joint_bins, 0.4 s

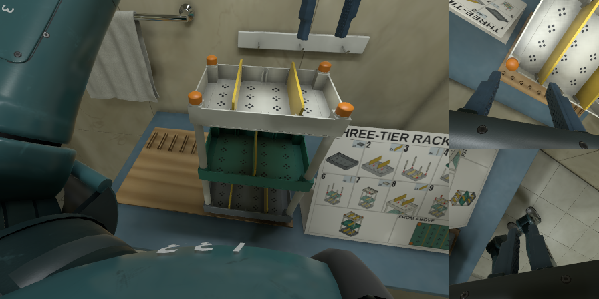R joints 131 72 -121 131 -76 88 -99, 331 -280 253, 1 1 -100, -43 -90 -1, 14. L joints 126 11 -108 54 -49 104 82, 511 71 446, -9 -7 -99, -63 78 0, 60. Torso joints 405. Base. Head 29 47. Camera 99 37 553, 60 33 -73, 48 -88 0

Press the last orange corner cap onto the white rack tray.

128 128 128 128 128 128 128 32 137 182 135 169 113 146 57 140 128 128 128 128 128 128
